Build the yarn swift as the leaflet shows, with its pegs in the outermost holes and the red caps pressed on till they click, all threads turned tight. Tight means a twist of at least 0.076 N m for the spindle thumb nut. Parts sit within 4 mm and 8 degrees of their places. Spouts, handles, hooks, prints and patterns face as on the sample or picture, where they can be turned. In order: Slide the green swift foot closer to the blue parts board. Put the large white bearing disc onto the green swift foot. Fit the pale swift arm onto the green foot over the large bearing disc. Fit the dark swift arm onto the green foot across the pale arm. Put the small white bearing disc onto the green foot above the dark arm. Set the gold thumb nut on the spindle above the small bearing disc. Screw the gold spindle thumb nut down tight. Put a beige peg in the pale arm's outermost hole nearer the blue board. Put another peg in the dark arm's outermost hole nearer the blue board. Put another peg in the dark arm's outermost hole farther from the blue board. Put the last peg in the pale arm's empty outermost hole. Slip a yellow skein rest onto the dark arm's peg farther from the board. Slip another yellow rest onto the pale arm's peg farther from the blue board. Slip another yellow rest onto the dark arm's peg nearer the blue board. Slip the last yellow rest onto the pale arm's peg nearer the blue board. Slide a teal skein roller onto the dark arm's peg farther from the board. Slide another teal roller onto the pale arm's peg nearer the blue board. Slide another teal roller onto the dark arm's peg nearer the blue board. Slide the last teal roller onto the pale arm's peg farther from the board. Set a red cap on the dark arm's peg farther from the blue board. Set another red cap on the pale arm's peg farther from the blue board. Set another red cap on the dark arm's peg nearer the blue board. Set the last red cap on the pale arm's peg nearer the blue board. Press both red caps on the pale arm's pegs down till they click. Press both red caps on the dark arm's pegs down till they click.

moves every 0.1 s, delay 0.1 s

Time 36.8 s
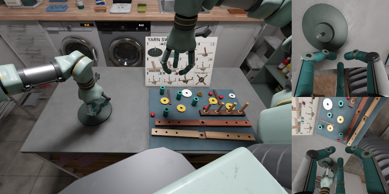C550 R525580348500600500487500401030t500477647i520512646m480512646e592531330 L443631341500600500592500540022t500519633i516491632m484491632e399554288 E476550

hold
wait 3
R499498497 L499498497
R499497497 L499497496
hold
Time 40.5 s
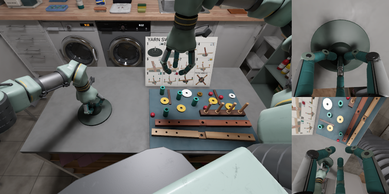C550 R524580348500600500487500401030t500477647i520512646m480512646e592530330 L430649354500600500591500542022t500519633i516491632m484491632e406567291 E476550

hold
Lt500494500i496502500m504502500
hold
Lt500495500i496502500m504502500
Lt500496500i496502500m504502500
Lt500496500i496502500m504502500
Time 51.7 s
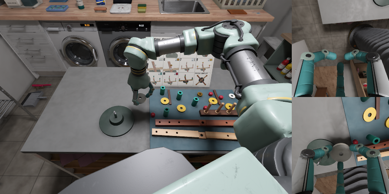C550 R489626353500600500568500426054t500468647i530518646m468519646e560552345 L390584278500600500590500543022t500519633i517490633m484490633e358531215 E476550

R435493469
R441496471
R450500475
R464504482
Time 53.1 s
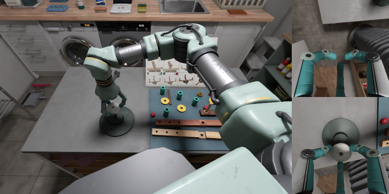C550 R461626340500600500568500426054t500468647i530518646m468519646e531554344 L390584278500600500590500543022t500519633i517490633m484490633e359531215 E476550

hold
hold
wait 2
R501506500
R501514501
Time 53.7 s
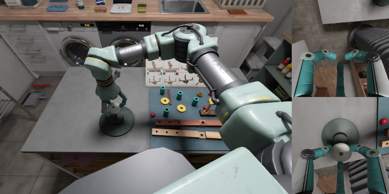C550 R462626340500600500568500426054t500468647i530518646m468519646e531554344 L390584278500600500590500543022t500519633i517490633m484490633e359531215 E476550

R501524501
R501529502
R501527501
R501523500i496496499m507497499
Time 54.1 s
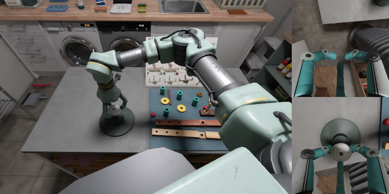C550 R462632341500600500568500426054t500468647i530518646m468519646e531558344 L390584278500600500590500543022t500519633i517490633m484490633e359531215 E476550

R501524499
R501526499
R501527499
R501522500
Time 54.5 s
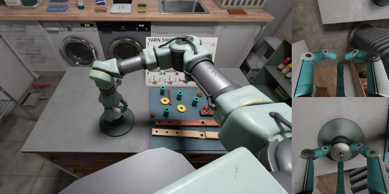C550 R461641341500600500568500426054t500468647i531517646m469519647e530564343 L390584278500600500590500543022t500519633i517490633m484490633e359531215 E476550

R502514500
hold
Ri494497499m505496499
hold
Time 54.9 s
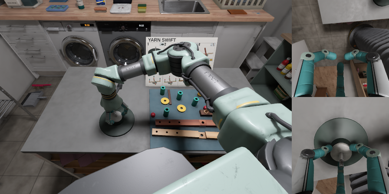C550 R461646341500600500568500426054t500468647i531517646m469519647e529567343 L390584278500600500590500543022t500519633i517490633m484490633e359531215 E476550

hold
Rt500502499i497499499m503498499
Rt500501500i501500500m501500500
R501499499t500499500i502501500m499501500
Rt500497500i503501500m498502500
Rt500496500i504502500m497502500
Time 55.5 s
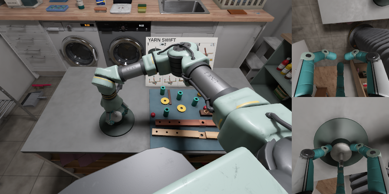C550 R461646341500600500568500426057t500466647i532518646m467520647e529567343 L390584278500600500590500543022t500519633i517490633m484490633e359531215 E476550

Rt500493500m496502500
Rm498500500
hold
Ri500501500
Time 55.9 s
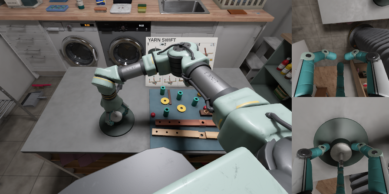C550 R461646341500600500568500426066t500459647i536520646m464521647e529567343 L390584278500600500590500543022t500519633i517490633m484490633e359531215 E476550

hold
Rm501500500
hold
R501495500
R501489500
R501484500
R502481499
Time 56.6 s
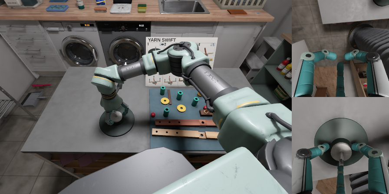C550 R461645341500600500568500426066t500459647i535520646m465521647e529566343 L390584278500600500590500543022t500519633i517490633m484490633e359531215 E476550

R502483499
R502488499
hold
hold
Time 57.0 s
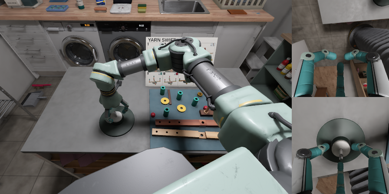C550 R461640341500600500568500426066t500459647i535520646m465521647e530563344 L390584278500600500590500543022t500519633i517490633m484490633e359531215 E476550

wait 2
Rt500495500i499499500m502498500
hold
Rt500495500
Rt500495500i498499501m502499500
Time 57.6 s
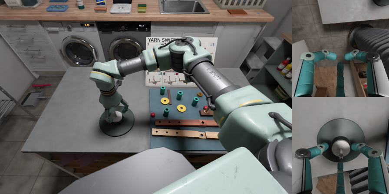C550 R461640341500600500568500426067t500455647i535520646m466520647e530563344 L390584278500600500590500543022t500519633i517490633m484490633e359531215 E476550

Rt500495500m502499500
Rt500495500m502499500
Rt500495500i497499500m502499500
Rt500495500i497498500m502499500
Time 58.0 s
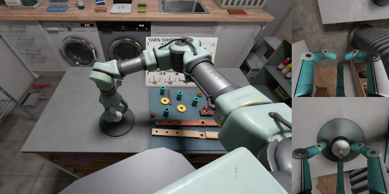C550 R461640341500600500568500426068t500449647i533519647m468518647e530563344 L390584278500600500590500543022t500519633i517490633m484490633e359531215 E476550

Rt500495500i497498500m502499500
Rt500495500i497498500m502499500
Rt500495500i497498500m502499500
Rt500495499i497498499m502499500
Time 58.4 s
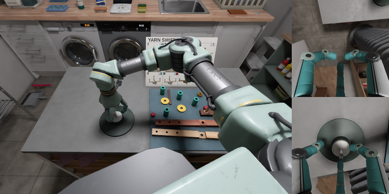C550 R461640341500600500568500426068t500443647i530517647m470517647e530563344 L390584278500600500590500543022t500519633i517490633m484490633e359531215 E476550

Rt500495499i497498499m502499500
Rt500495499i497499499m502499500
R502498499t500484498i497499500m504498500
R503493499i498499500
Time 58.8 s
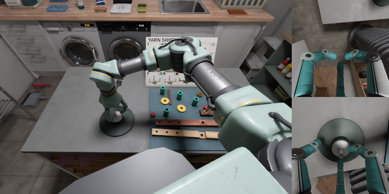C550 R461640341500600500568500426068t500437646i526515646m472516647e530563344 L390584278500600500590500543022t500519633i517490633m484490633e359531215 E476550

R508487497500498500500t500487498
R524484494500494500500t500490498
R542486489500490500500t500491498
R561491485500486500500t500491498
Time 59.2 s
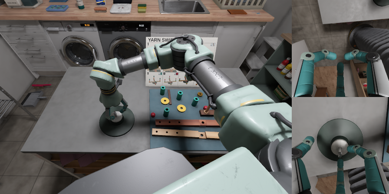C550 R463638341500600500569500427076t500419644i524514646m475514647e532561344 L390584278500600500590500543022t500519633i517490633m484490633e359531215 E476550

R572496483500483500500t500492498
R578500481500482500500t500492497
R579502480499481500500t500491496
R580502480499481499500t500492496
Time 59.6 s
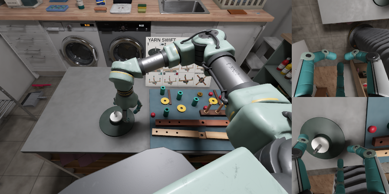C550 R482636337500600501579501439083t500408641i524514646m475514647e549558346 L390584278500600500591500543022t500519633i517490633m484490633e359531215 E476550

R579502480499481499500t500492496
R580502480500481499500t500493496
R580502479500481500500t500495496
R580502479500481500500t500498498
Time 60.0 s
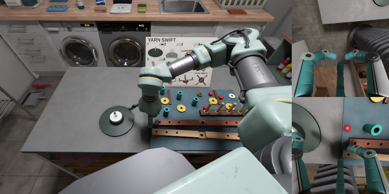C550 R508637330500600500591500458091t500396635i524514646m475514647e577556341 L390584278500600500590500543022t500519633i517490633m484490633e358531215 E476550

R579502479500481500500t500499499
R579502480500481500500
R577503480500481500500
R570505482500483500500
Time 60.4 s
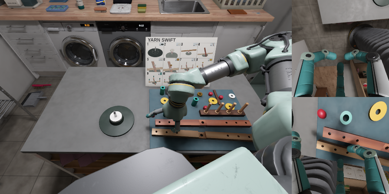C550 R529638325500600500597500475092t500395633i524514646m475514647e595554332 L389584278500600500590500543022t500519633i517490633m484490633e358531215 E476550

R560507484500485499500
R543510488499489499500
R528511492
hold
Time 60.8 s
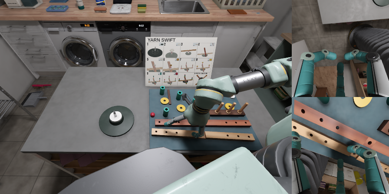C550 R548640321500600500600500491092t500395633i524514646m475514647e613555317 L389584279500600500590500543022t500519633i517490633m484490633e358531216 E476550

R507505498
hold
R501500499
hold
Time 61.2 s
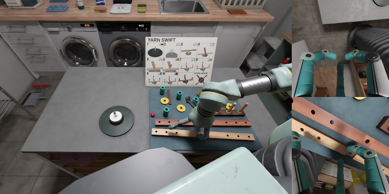C550 R552642320500600500600500494092t500395633i524514646m475514647e616555314 L389584279500600500590500543022t500519633i517490633m484490633e358531216 E476550

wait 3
R499499499
R498499499
hold
hold
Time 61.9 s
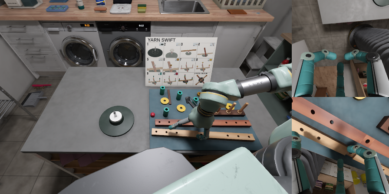C550 R552643320500600500600500494092t500395633i524514646m475514647e616555314 L389584279500600500590500543022t500519633i517490633m484490633e358531216 E476550

hold
hold
R501504499
R501510499
R501516499
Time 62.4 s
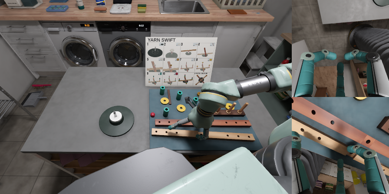C550 R551643320500600500600500494092t500395633i524514646m475514647e615555314 L389584279500600500590500543022t500519633i517490633m484490633e358531216 E476550

R500519499
R500518498
R500515499
hold
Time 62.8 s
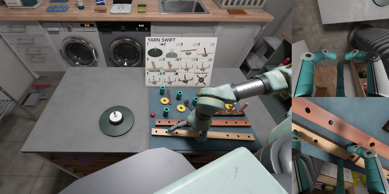C550 R551649320500600500600500494092t500395633i524514646m475514647e614557316 L389584279500600500590500543022t500519633i517490633m484490633e358531216 E476550

hold
hold
hold
R500499499i491495500m508495500
Ri488493499m513492498
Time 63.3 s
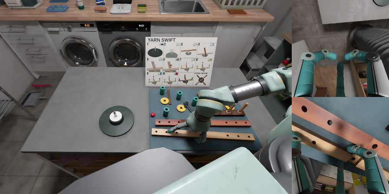C550 R552651320500600500600500494090t500395633i523513647m477514647e613558316 L389584279500600500590500543022t500519633i517490633m484490633e358531216 E476550

Ri487493498m513492498
Ri485492496m515492495
Ri484494495m515494495
hold
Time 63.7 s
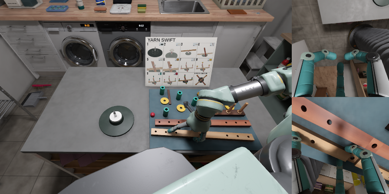C550 R552650320500600500600500494085t500395633i521509648m479509648e613558316 L389584279500600500590500543022t500519633i517490633m484490633e358531216 E476550

Ri485497495m515497495
hold
Rm516497495
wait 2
R499495499
R499490499
R499483499
R500477499
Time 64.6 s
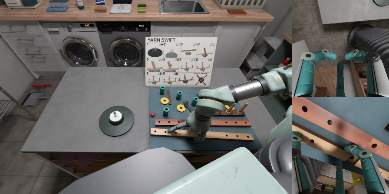C550 R551650320500600500600500494085t500395633i521508648m479508649e613558316 L389584279500600500590500543022t500519633i517490633m484490633e358531216 E476550

R501477498
R501480498
R500486499
hold
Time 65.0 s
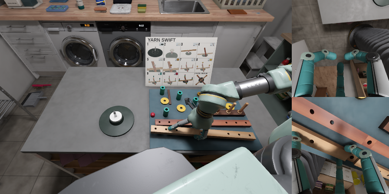C550 R552644320500600500600500494085t500395633i521508649m479508649e616556314 L389584279500600500590500543022t500519633i517490633m484490633e358531216 E476550

hold
R500498499
hold
hold
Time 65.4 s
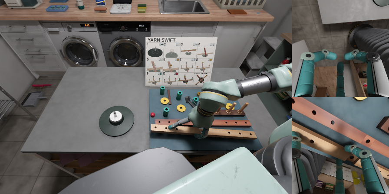C550 R551642320500600500600500494085t500395633i521508649m479508649e616556314 L389584279500600500590500543022t500519633i517490633m484490633e358531216 E476550

hold
hold
R501498498
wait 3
R500493499
R497486500
R484479504501503500500
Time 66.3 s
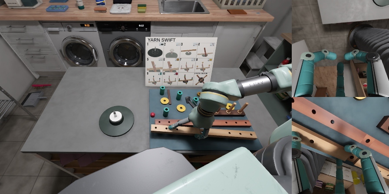C550 R552642319500600500600500494085t500395633i521508649m479508649e616556313 L389584279500600500590500543022t500519633i517490633m484490633e358531216 E476550

R467476509501507500500
R449478514500511500500
R435481518500514499500
R428485520500515499500
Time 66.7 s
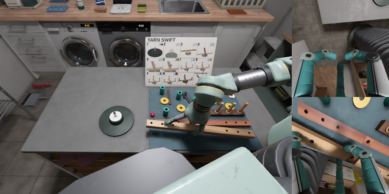C550 R544636322500600500599500489085t500395633i521508649m479508649e611554319 L389584279500600500590500543022t500519633i517490633m484490633e358531216 E476550

R424487520500516500500
R424488520500516500500e424498544
R424487520500517501500e424499536 L501498498
R424487520500517500500e424498531
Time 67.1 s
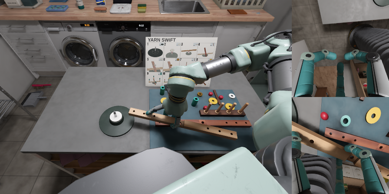C550 R523632328500600500596500473085t500394633i521508649m479508649e590553335 L389584279500600500590500543022t500519633i517490633m484490633e358531215 E476550

R424487520500517500500e425498525
R424488520500516500500
R424488520500516500500
R424487521501516501500
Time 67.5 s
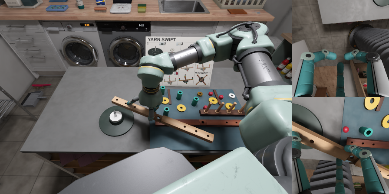C550 R500628335501600500590499456085t500394633i521508649m479508649e567552343 L390584278500600500590500543022t500519633i517490633m484490633e358530215 E476550

R424487521501516501500
R425487520501516501500
R427489520500516500500
R433492518500515500500
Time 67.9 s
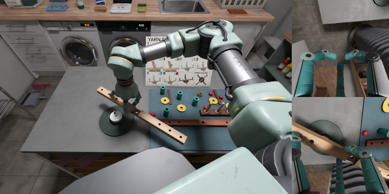C550 R477625341500600500581500442085t500394633i521508649m479508649e546552346 L390584278500600500590500543022t500519633i517490633m484490633e359530215 E476550

R443496516500513500500
R459501511501509501500
R474504507501506501500
R488505503
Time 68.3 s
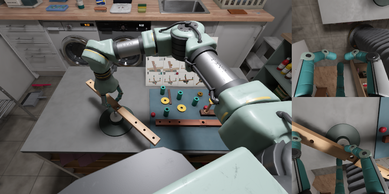C550 R458624346501600500572499431085t500394633i521508649m479508649e528552344 L390584278500600500590500543022t500519633i517490633m484490633e359530215 E476550

hold
hold
hold
hold
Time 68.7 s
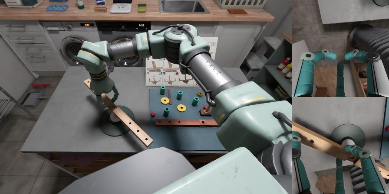C550 R455626347500600500570500429085t500394633i521508649m479508649e524554343 L390583278500600500591500543022t500519633i517490633m484490633e359530215 E476550

hold
R501498499
hold
R502497500
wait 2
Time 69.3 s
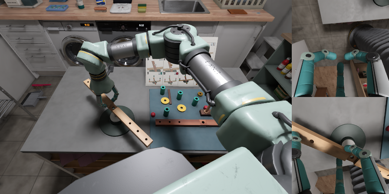C550 R455626347500600500570500429085t500394633i521508649m479508649e524554343 L390584278500600500590500543022t500519633i517490633m484490633e359530215 E476550

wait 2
R501506499499500499500
R501513499
R501521499498500498500
R501524500
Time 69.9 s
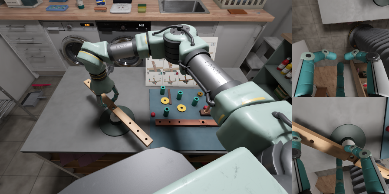C550 R455627348501600500570499429085t500394633i521508649m479508649e524555343 L390584278500600500590500543022t500519633i517490633m484490633e359530215 E476550

R502523500499501498500
R502520499
R502518499
R502518499500500500500
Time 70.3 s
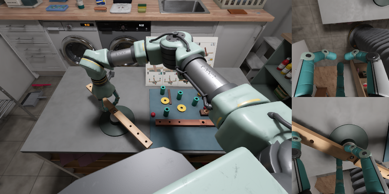C550 R455634348502600499570497429085t500394633i521508649m479508649e522559342 L390584278500600500590500543022t500519633i517490633m484490633e359530215 E476550

R501517499
R501515499
R501510499
hold
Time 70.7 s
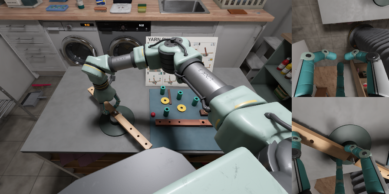C550 R455640348503600499570497429085t500394633i521508649m479508649e522563341 L390584278500600500590500543022t500519633i517490633m484490633e359530215 E476550

R502501499
hold
hold
hold
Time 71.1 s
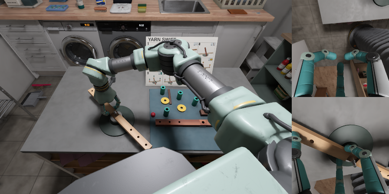C550 R455642348502600499570497429085t500394633i521508649m479508649e521564341 L390584278500600500590500543022t500519633i517490633m484490633e359530215 E476550

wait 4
Ri511506500m489506500
hold
Ri511507499m489506499
R502499499i505503500m495503500
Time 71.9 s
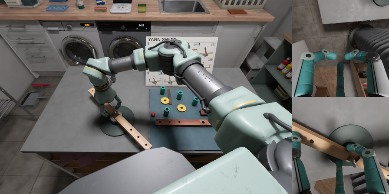C550 R455642348502600499570497429098t500394633i530513648m470513648e521564341 L390584278500600500590500543022t500519633i517490633m484490633e359530215 E476550

Ri499501500m501501500
Ri496501499m503501499
Rm504501499
hold
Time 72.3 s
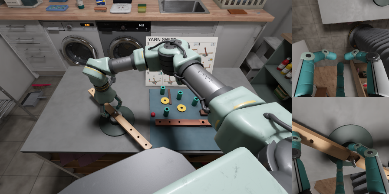C550 R455642348503600499570497429098t500395633i529515648m471515648e521564341 L390584278500600500590500543022t500519633i517490633m484490633e359530215 E476550

hold
R502493500
R502485500
R504469500
R509456498500498500500
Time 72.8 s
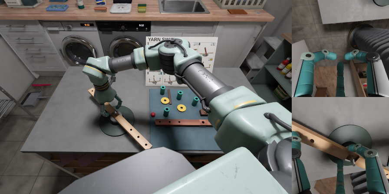C550 R455640348503600499570497429097t500395633i528515647m472515647e522563341 L390584278500600500590500543022t500519633i517490633m484490633e359530215 E476550

R527457496500494501500
R548468492500489501500i500501499
R566485491500486501500
R576497489500484501500i500501500m500501499
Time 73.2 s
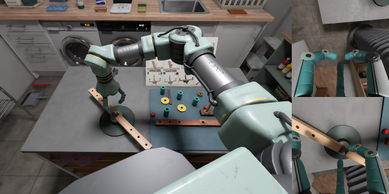C550 R466628346502600499576498435097t500395633i528515646m472515647e534554345 L390584278500600500590499543022t500519633i517490633m484490633e359530215 E476550

R578504489500483501500
R579507488500483501500
R578509488500483501500
R578509488500483501500
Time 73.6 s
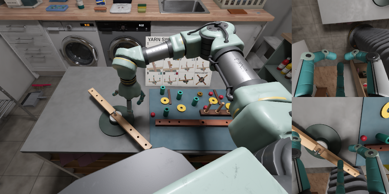C550 R485630344501600500585499447097t500395633i528516647m472516646e550553346 L390583278500600500590500543022t500519633i517490633m484490633e358530215 E476550

R579509488500483500500
R579508488499483500500
R579508488499483500500
R578508488499483500500
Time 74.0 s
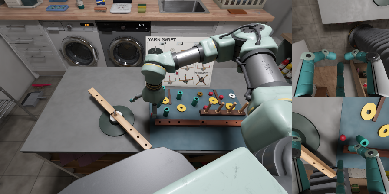C550 R512633340500600500594500465097t500395633i528516647m472516646e579553340 L390584278500600500590500543022t500519633i517490633m484490633e358530215 E476550

R578509488500483500500
R578509488500483500500
R577509488500483500500
R575509489500483500500
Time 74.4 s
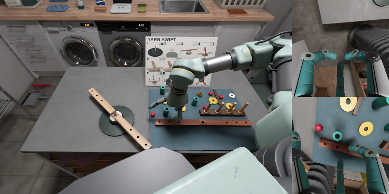C550 R532635338500600500598500480097t500395633i528516647m472516646e595553332 L390583279500600500590500543022t500519633i517490633m484490633e358530215 E476550

R568510490500485500500
R558512491500487500500
R541513493500491500500
R526513495500494499500
